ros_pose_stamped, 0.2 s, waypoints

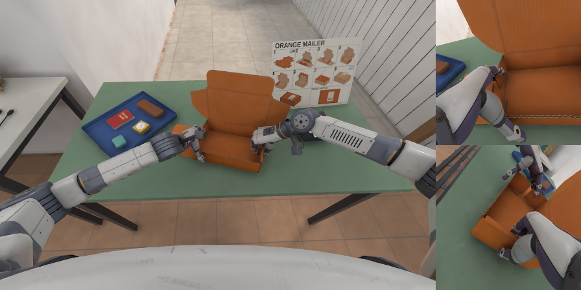R 504 -158 816, 0 1 -100, 22 98 1, 6, tips 17 25 125, 19 44 119, 6 47 65, -11 46 60, -22 44 55. L 530 58 823, 6 -47 -88, -100 -7 -3, 96, tips 14 25 116, 22 -117 117, 3 -121 117, -13 -119 114, -28 -116 93. Base. Head 0 55. Camera 123 0 1403, 58 0 -82, 0 -100 0
right_pose: {position: {x: 0.5037, y: -0.1578, z: 0.8159}, orientation: {x: -0.110, y: -0.994, z: -0.007, w: 0.002}}
right_gripper: {position: 0.0059}
right_thumb: {thumb_x: 0.0174, thumb_y: 0.0246, thumb_z: 0.1254}
right_index: {index_x: 0.0185, index_y: 0.0440, index_z: 0.1186}
right_middle: {middle_x: 0.0061, middle_y: 0.0471, middle_z: 0.0651}
right_ring: {ring_x: -0.0107, ring_y: 0.0463, ring_z: 0.0604}
right_little: {little_x: -0.0216, little_y: 0.0436, little_z: 0.0550}
left_pose: {position: {x: 0.5296, y: 0.0577, z: 0.8231}, orientation: {x: 0.709, y: -0.663, z: 0.187, w: 0.154}}
left_gripper: {position: 0.0960}
left_thumb: {thumb_x: 0.0140, thumb_y: 0.0249, thumb_z: 0.1161}
left_index: {index_x: 0.0224, index_y: -0.1171, index_z: 0.1175}
left_middle: {middle_x: 0.0034, middle_y: -0.1212, middle_z: 0.1169}
left_ring: {ring_x: -0.0125, ring_y: -0.1193, ring_z: 0.1140}
left_little: {little_x: -0.0281, little_y: -0.1155, little_z: 0.0934}
base: {forward: 0.0000, left: 0.0000, turn_left: 0.000}
head: {pan: 0.003, tilt: 0.953}

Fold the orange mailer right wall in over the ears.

right_pose: {position: {x: 0.5059, y: -0.1572, z: 0.8160}, orientation: {x: -0.121, y: -0.992, z: -0.027, w: -0.002}}
right_gripper: {position: 0.0000}
right_thumb: {thumb_x: 0.0179, thumb_y: 0.0596, thumb_z: 0.1124}
right_index: {index_x: 0.0180, index_y: 0.0460, index_z: 0.1186}
right_middle: {middle_x: 0.0062, middle_y: 0.0460, middle_z: 0.0641}
right_ring: {ring_x: -0.0103, ring_y: 0.0440, ring_z: 0.0595}
right_little: {little_x: -0.0214, little_y: 0.0426, little_z: 0.0536}
left_pose: {position: {x: 0.5285, y: 0.0578, z: 0.8227}, orientation: {x: 0.709, y: -0.660, z: 0.189, w: 0.164}}
left_thumb: {thumb_x: 0.0133, thumb_y: 0.0231, thumb_z: 0.1164}
left_index: {index_x: 0.0074, index_y: -0.1287, index_z: 0.1075}
left_middle: {middle_x: 0.0124, middle_y: -0.0872, middle_z: 0.1209}
left_ring: {ring_x: -0.0125, ring_y: -0.1194, ring_z: 0.1139}
left_little: {little_x: -0.0280, little_y: -0.1157, little_z: 0.0933}
base: {forward: 0.0000, left: 0.0001, turn_left: 0.000}
